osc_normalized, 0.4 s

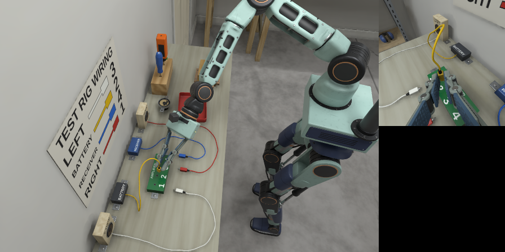R 536 401 89, 25 74 -63, 97 -21 13, 12. Camera 310 846 902, 18 -60 -78, -95 -31 2

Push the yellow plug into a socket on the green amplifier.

[0.095, -0.023, -0.080, 0.187, 0.138, -0.194, 1.00]
